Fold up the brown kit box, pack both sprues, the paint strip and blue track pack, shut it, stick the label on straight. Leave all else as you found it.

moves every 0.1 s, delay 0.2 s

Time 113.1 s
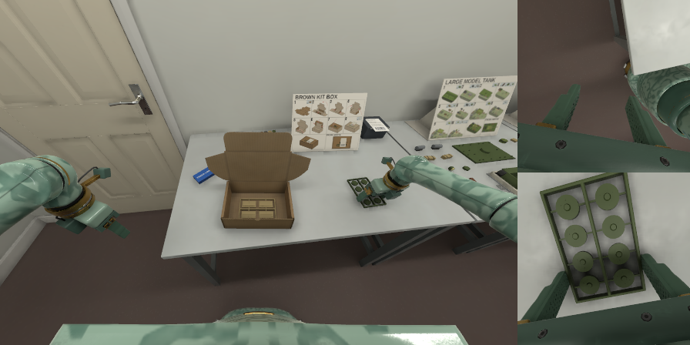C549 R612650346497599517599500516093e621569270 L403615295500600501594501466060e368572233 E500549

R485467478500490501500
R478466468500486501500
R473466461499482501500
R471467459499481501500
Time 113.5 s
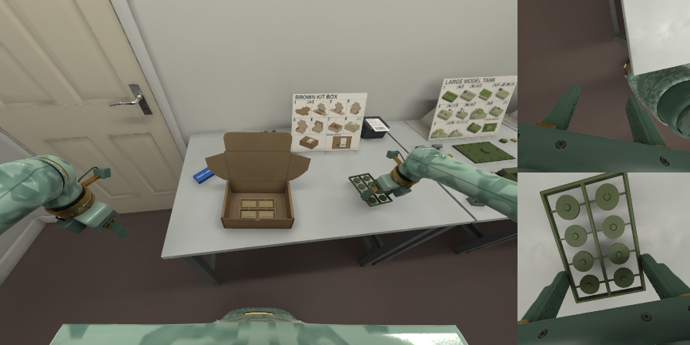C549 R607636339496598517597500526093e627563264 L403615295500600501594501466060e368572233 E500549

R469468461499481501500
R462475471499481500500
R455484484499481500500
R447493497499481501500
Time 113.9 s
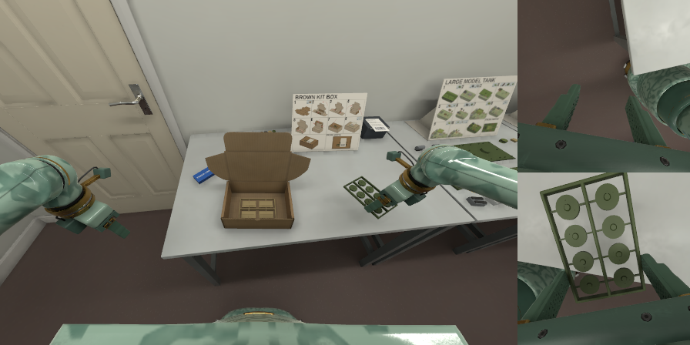C549 R596623324492598516587499549093e634554253 L403615295500600501594501466060e368572233 E500549

R442498506499481501500
R439500509500481500500e476516542
R439499510501481500500
R440499510500481501500
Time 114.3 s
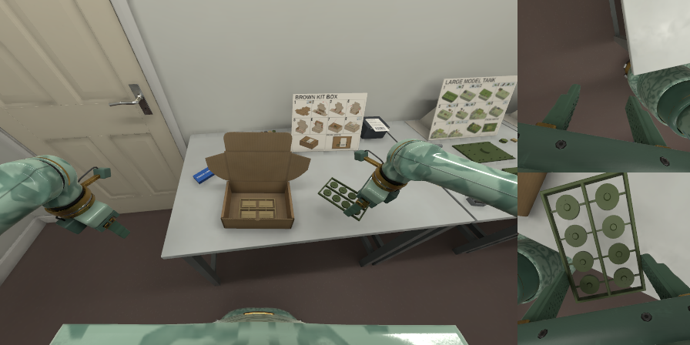C549 R574619321488599512570500572093e629558261 L403615295500600501594501466060e368572233 E500549

R441500509500481501500
R440500509501481501500
R441499509501481501500
R441499509500481500500
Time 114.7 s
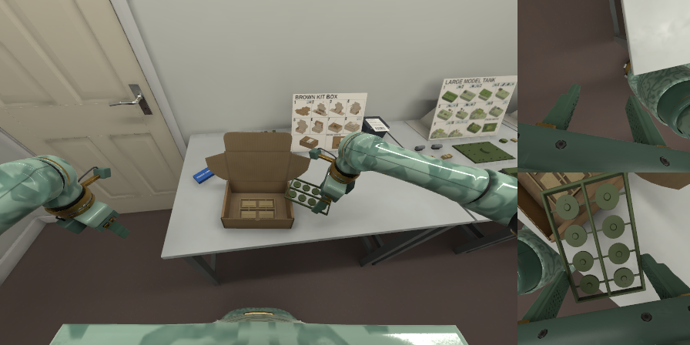C549 R544619326484599507543500591093e615564280 L403615295500600501594501466060e368572233 E500549

R441500509500482500500
R442501509501482501500
R448503508501484501500
R464511505501489501500
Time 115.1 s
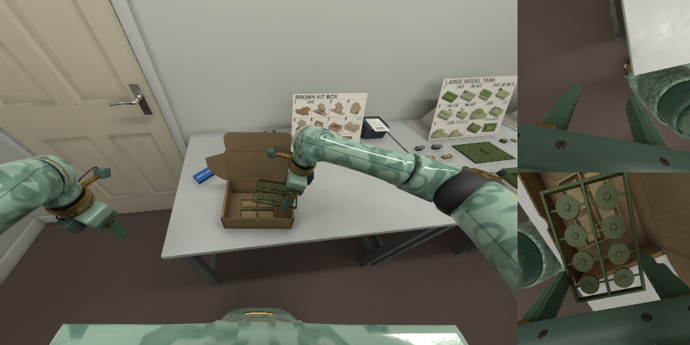C549 R521619329483599502518501598093e594567294 L403615295500600501594501466060e368572233 E500549

R481516502501494501500
R494512501
hold
R500500500500500500500
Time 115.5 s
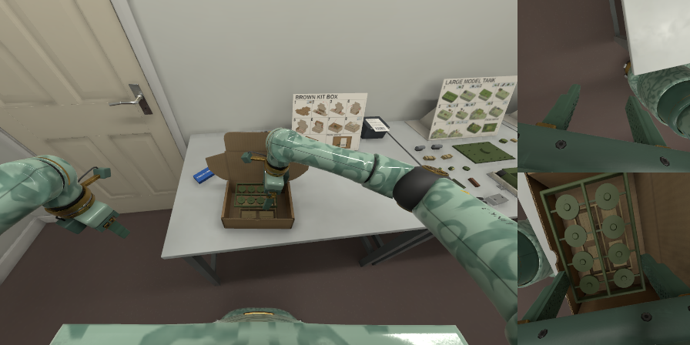C549 R505624332483598500500500600093e579571299 L403615295500600501594501466060e368572233 E500549

hold
hold
hold
hold
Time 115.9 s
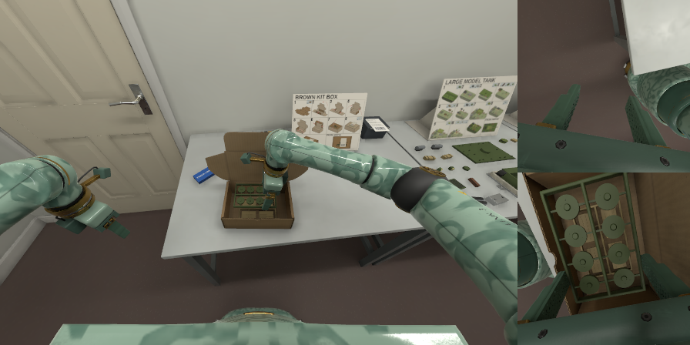C549 R504625332482598500500500600093e578571299 L403615295500600501594501466060e368572233 E500549

R501500499
R502500499
hold
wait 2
R500512500
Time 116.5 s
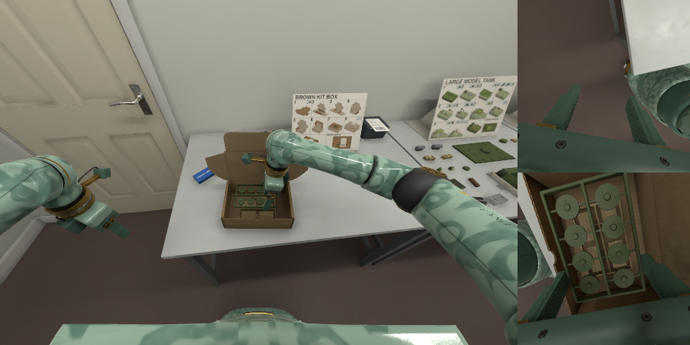C549 R504625332482598500500500600093e579571298 L403615295500600501594501466060e368572233 E500549

R500525500
R500533500
R500533500
R500530499
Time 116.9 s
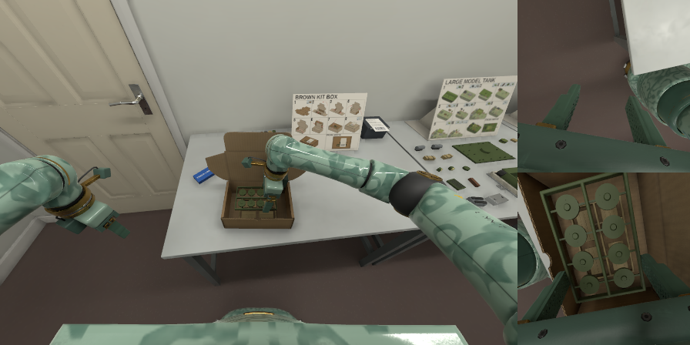C549 R504630332483598499500501600093e578574297 L403615295500600501594501466060e368572233 E500549

R500525499
R500517500
R500509500
R500504499
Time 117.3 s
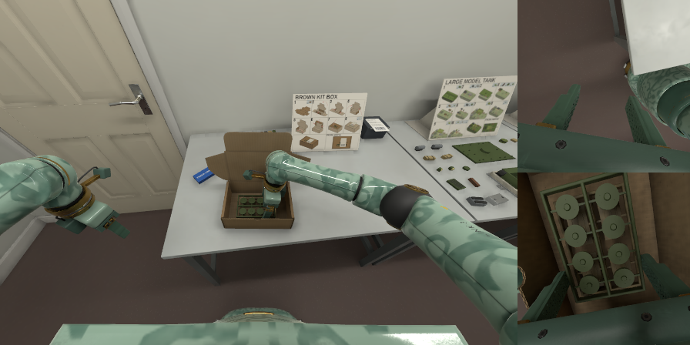C549 R504644332483598499500501600093e575581294 L403615295500600501594501466060e368572233 E500549

hold
hold
hold
hold
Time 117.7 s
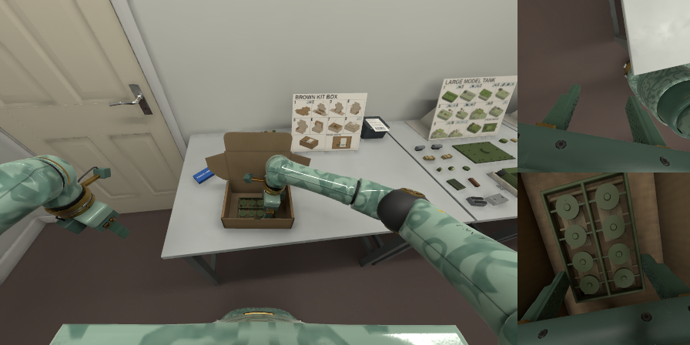C549 R504647332483598500500500600093e575582293 L403615295500600501594501466060e368572233 E500549

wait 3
R500500500500500500510
R500498500500500500506
R500489500500500500505
R501476500
R501463499
R501454500
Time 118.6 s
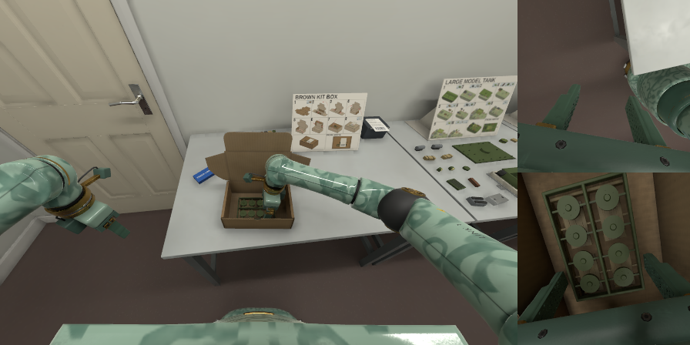C549 R504645332483599500500500600103e575582294 L403615295500600501594501466060e368572233 E500549

R508455499499503500497
R522465496499507499500
R537478493498512498495
R551490492498516498500
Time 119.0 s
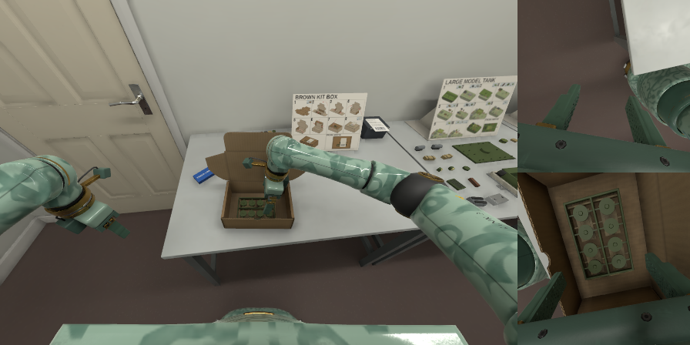C549 R506627332483598501502500600100e580573298 L403615295500600501594500466060e368572233 E500549

R558496491498518498495
R560498489497519498500
R559498489497519497495e542492473
R560498490498519497500
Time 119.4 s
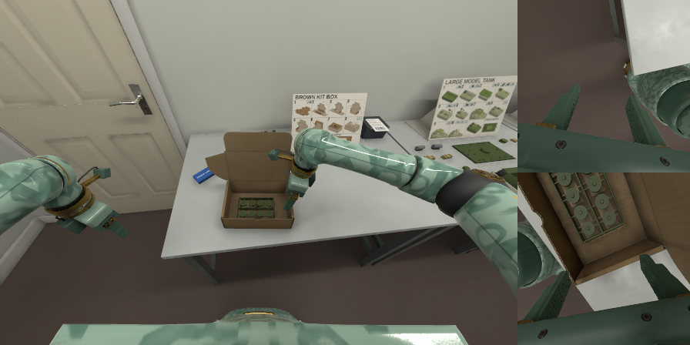C549 R526621329485599503524501597090e598567292 L403615295500600501594500466060e368572233 E500549

R560499489498520497495
R560498489497520497500
R560498490497519497495
R560498490498519497500
